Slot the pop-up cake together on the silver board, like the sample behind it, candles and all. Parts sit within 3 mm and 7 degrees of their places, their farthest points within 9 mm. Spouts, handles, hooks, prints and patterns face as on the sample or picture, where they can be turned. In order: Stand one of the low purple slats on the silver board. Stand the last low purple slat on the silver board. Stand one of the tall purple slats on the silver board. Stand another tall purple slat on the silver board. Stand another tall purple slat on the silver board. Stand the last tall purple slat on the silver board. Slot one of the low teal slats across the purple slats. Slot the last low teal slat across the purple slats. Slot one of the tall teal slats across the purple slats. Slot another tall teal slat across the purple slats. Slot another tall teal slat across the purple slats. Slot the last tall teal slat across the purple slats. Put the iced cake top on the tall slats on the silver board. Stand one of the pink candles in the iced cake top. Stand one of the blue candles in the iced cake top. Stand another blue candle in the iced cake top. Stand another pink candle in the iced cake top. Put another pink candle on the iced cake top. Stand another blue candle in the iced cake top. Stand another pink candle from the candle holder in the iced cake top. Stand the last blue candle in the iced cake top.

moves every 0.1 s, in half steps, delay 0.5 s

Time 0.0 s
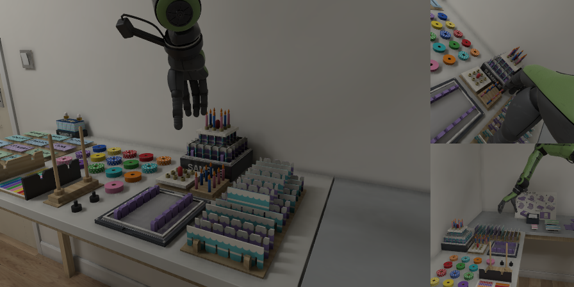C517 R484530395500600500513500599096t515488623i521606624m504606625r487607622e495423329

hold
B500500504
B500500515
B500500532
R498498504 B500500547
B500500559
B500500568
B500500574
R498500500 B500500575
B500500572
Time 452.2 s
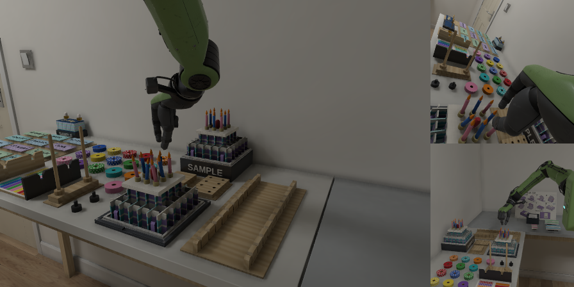C517 R469546407486597518450477584007t515531624i515563625m507544574r490540566e469458329

hold
R500510500e500510500
R500526500e500528500
R500540500e500540500
R500542502e500542500
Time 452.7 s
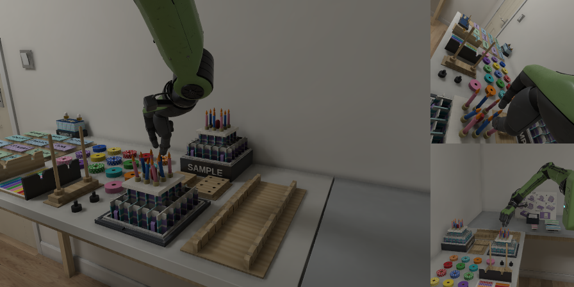C517 R468549406494596526439476576007t515531624i515563625m507544574r490540566e470460327

R500532502e500532500
R500516502
hold
R498498500
hold
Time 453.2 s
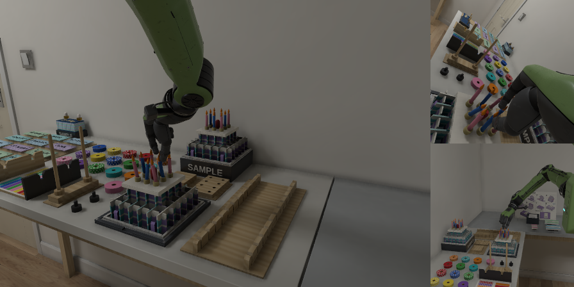C517 R468554405493596525439476576007t515531624i515563625m507544574r490540566e470465327

hold
R502500496t500503500i500496500
R505500495t500504500
R505500495500498502500t500504500i501495500
R504500497t500504500i501495500
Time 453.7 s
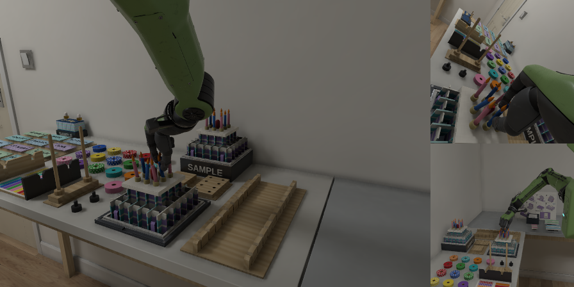C517 R468558406493596525439476576007t515531624i515563625m507544574r490540566e470469327

R504500499500500500500t500503500i501495500
Rt500503500i500495500
Rt500502499i500497499
Rt500503499m500500498r500500498
Rt500505499i501495499m500500497r500500497
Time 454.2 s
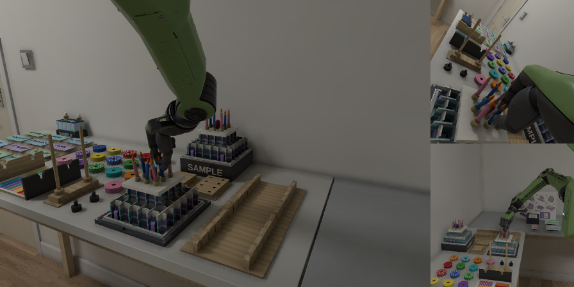C517 R469558405492596525439475575001t515535624i516558625m507544574r490540566e470469327

Rm500500497
Ri501495499m500500497r500501498
hold
hold
hold
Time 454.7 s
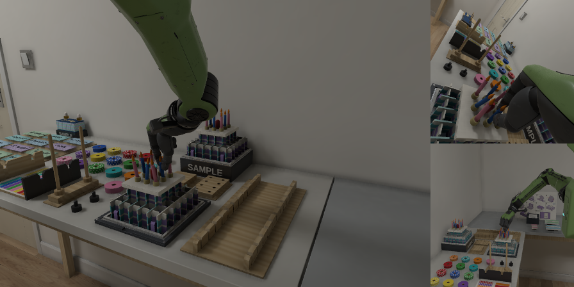C517 R469558405492596525439475575000t515536624i516556626m507544573r490540564e470470327

hold
hold
hold
hold
hold
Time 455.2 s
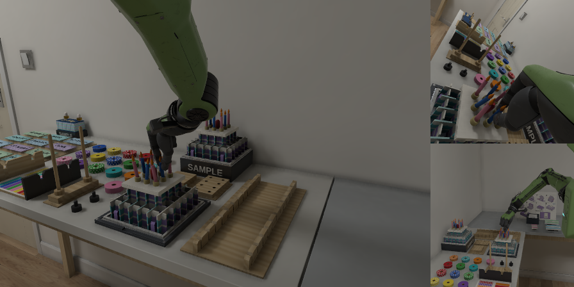C517 R469558405492596525439475575000t515536625i516555626m507544570r490541562e470470327

hold
hold
hold
hold
hold
hold
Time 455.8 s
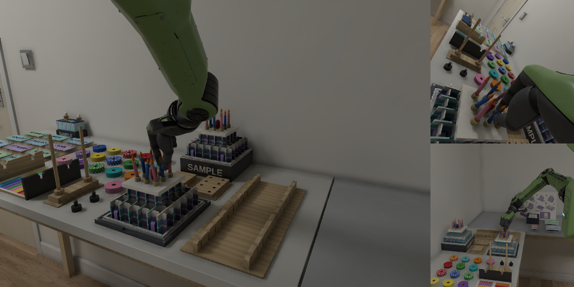C517 R469558405492596525439475575000t515536625i516555626m507544570r490541562e470470327

hold
hold
hold
hold
Rt501504499
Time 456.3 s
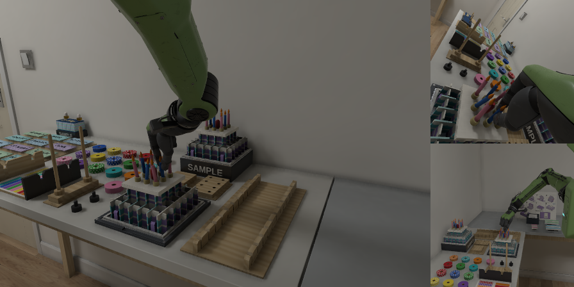C517 R469558405492596525439475575000t515536625i516555626m507544570r490541562e470470327

hold
hold
hold
hold
hold
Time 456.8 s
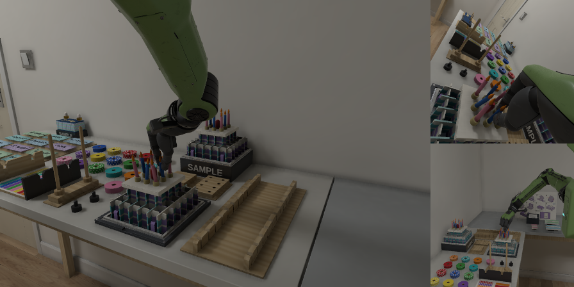C517 R469558405492596525439475575000t515536625i516555626m507544570r490541562e470470327

hold
hold
hold
hold
hold
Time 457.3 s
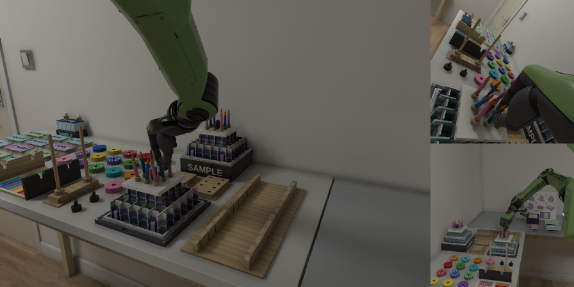C517 R469558405492596525439475575000t515536625i516555626m507544570r490541562e470470327

hold
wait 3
R502500502500502498500
R503500504
hold
R500500500500500498500
